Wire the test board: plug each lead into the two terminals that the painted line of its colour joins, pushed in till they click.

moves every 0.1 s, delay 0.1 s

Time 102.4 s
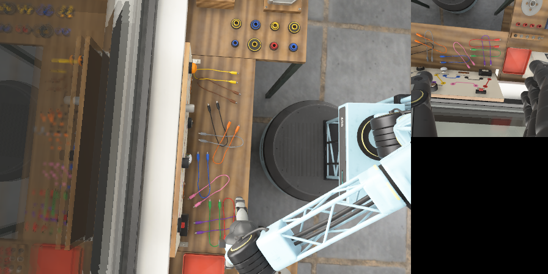C585 R530757200500600500498500400152t500408676i530590678m500590678r470590678e620652264

hold
B495500500
B483500500
B467500500
B454500500
B448500500
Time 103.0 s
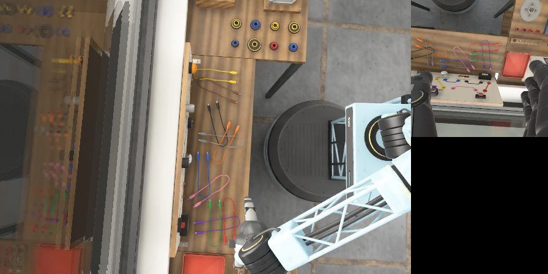C585 R539757200500600500498500400152t500408676i530590678m500590678r470590678e626652263

B449500500
B456500500
B468500500
B485500500
hold
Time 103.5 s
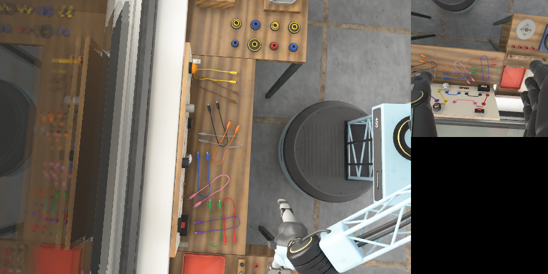C585 R562757200499600500498500400152t500408676i530590678m500590678r470590678e651652263

hold
hold
hold
Ri500502499r500502499
Ri500510495r500510495
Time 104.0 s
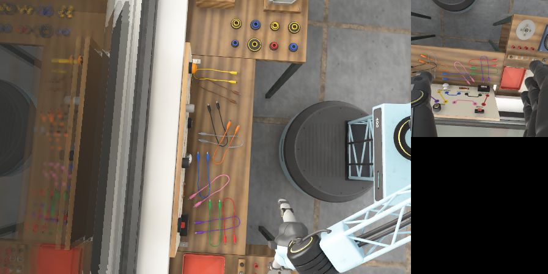C585 R561757200500600500498500400152t500408676i530590678m500590678r470590678e651652263

Ri500520490r500520490
Ri500523487r500523487
Ri500525484r500525484
Ri500516489r500516489
Ri500511492r500511492
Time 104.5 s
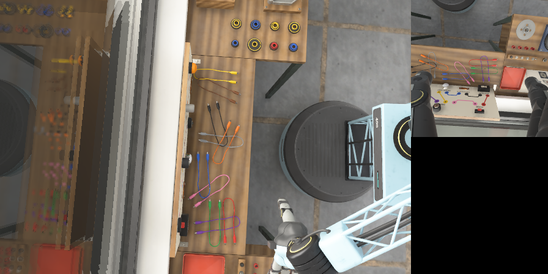C585 R561757200500600500498500400152t500407676i530618663m500590678r470618663e651652263

hold
hold
R500499500
R500496500e500496500
R500491501e500491500
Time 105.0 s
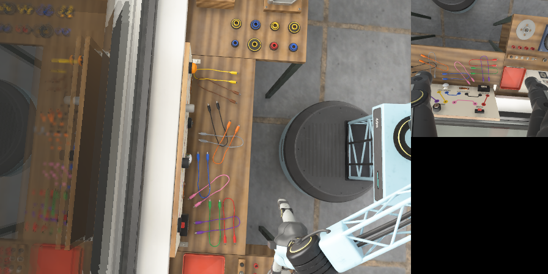C585 R561757200500600500498500400152t500407676i530624657m500590678r470624657e651652263

R500486501e500485500
R500481500e500481500
R500477500e500479500
R500473500e502478501
R500475501e501478500
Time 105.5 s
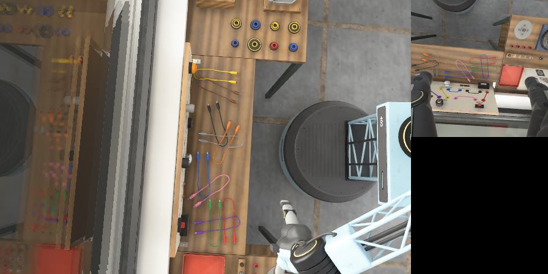C585 R561747200500600500498500400152t500407676i530625657m500590678r470625657e651644263

R500477500e500478500
R500479500e500478500
R500479500e500478500
R501478500e500478500
R500478500e500478500
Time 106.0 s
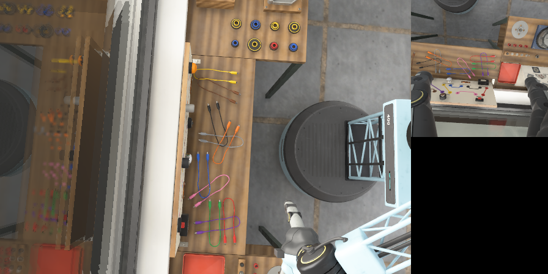C585 R561735200500600500498500400152t500407676i530625657m500590678r470625657e652633263

R500479500e500478500
R500479500e500478500
R500478501e500478500
R500477501e500478500
R500478500e500478500
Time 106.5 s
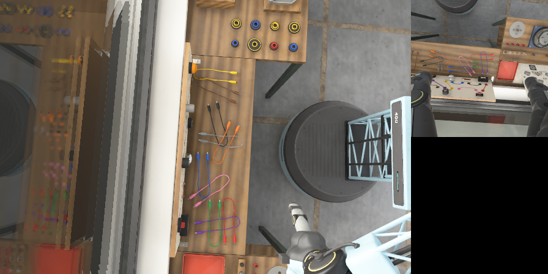C585 R561723200500600500498500400152t500407676i530625657m500590678r470625657e652621263

R500478500e500478500
R500479500e500478500
R500478500e500478500
R500479500e500478500
R500478500e500478500
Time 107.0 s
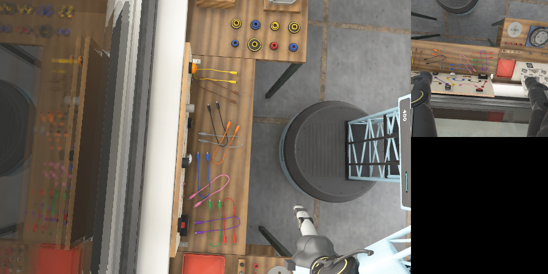C585 R561712200500600500498500400152t500407676i530625657m500590678r470625657e652609263

R500478501e500478500
R500479501e500478500
R500482500e499479500
R500486500e498481500
R500492500e499488500
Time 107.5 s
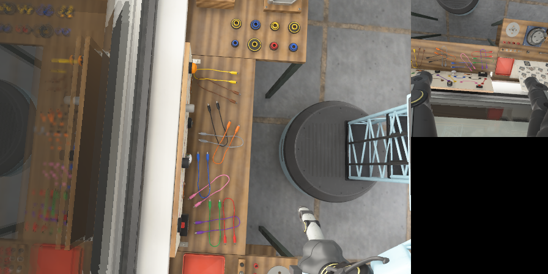C585 R561701200500600500498500400152t500407676i530625657m500590678r470625657e651598263

hold
hold
R500498500
hold
hold
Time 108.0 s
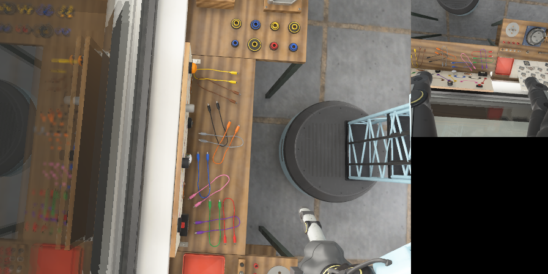C585 R561700200500600500498500400152t500407676i530625657m500590678r470625657e651595263

R495510502499506501500t500502500m500498500
R490521502498512501500t500505500m500495500
R487528503496516502500t500509500m500492500
R486530504496518502500t500510500m500490500
R487530505496519502500t500510499m500490499
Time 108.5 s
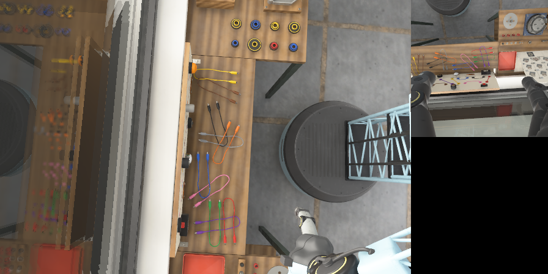C585 R556709201498600496480496402146t500414676i530625657m500583679r470625657e648596262

R487530505496518502500t500509499m500489499
R488530506496518502500t500507500m500489500
R488529507496519502500t500506500m500489500
R490529507495519502500t500506500m500489500
R490529507495519502500t500507500m500489500
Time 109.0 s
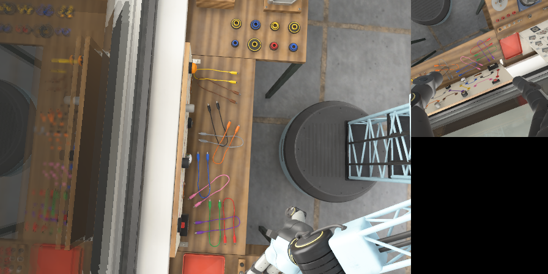C585 R550725204493599491448489415117t500426676i530625657m500566678r470625657e641598261

R491529508496519502500t500508500m500489500
R491528508496518502500t500508499m500489500
R492528509496518501500t500509500m500488500
R492527510495519501500t500509500m500488495
R493526511495518501500t500509500m500488489
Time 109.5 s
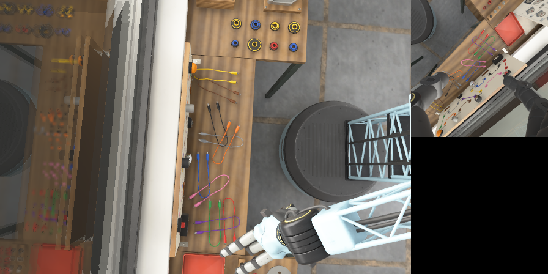C585 R545740208487598486423481439090t500436676i530625657m500550678r470625657e635601260

R494524510496517502500t500509500m500489485
R496524511496518501500t500509500m500490487
R496525511495519501500t500509499m500490492
R495525513495519501500t500510494m500490496
R496524513495518501500t500511489m500490499
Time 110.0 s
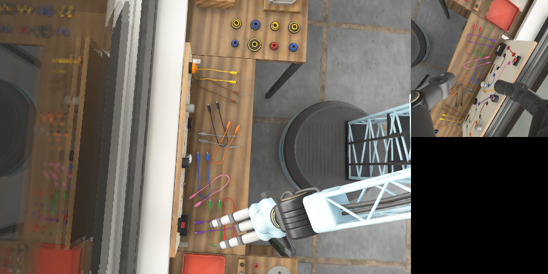C585 R541754213480597483407476471060t500449676i530625657m500532661r470625657e629604258

R497524514496518501500t500511485m500495500
R497524514496519502500t500511486m500496500
R498523514495519502500t500510491
R499522515495518501500t500508496m500498500
R500521516495518501500t500507500
